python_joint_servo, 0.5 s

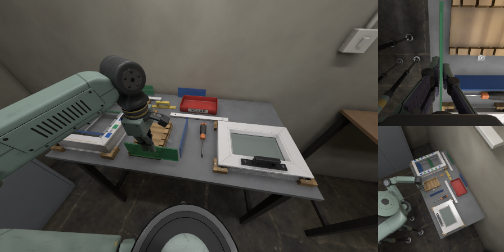R joints -92 107 60 129 57 100 58, 513 113 134, 0 -1 -100, 98 -22 0, 4. Torso joints 575. Base. Head -4 44. Camera 238 -5 488, 72 -5 -70, -7 -100 0
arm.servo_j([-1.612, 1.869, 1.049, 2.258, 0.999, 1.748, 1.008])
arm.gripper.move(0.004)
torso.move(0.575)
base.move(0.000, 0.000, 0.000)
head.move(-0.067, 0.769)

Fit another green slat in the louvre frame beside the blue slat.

arm.servo_j([-1.729, 1.838, 0.961, 2.107, 1.058, 1.752, 1.240])
arm.gripper.move(0.000)
torso.move(0.576)
